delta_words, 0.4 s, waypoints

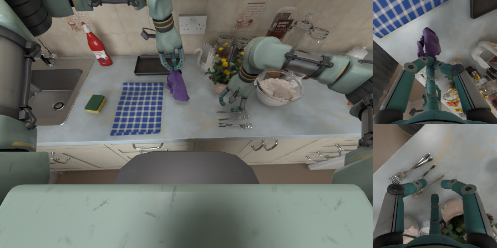R 186 475 371, -12 99 0, -45 -5 89, 32, tips 0 -28 146, 20 11 146, -19 11 146. L -46 363 480, 14 99 8, -15 -6 99, 2, tips 0 3 145, 11 -4 148, 0 -12 142. Base. Head 0 60. Camera 1485, 0 87 50, 100 0 0

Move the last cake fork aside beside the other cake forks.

R right 14 away 4 tipnear 1 cw 7 tipleft 2 close 2t500503500i499499499m501499499 L right 27 down 32 near 8 cw 4 open 43t500468475i458522457m524526472 B500500500
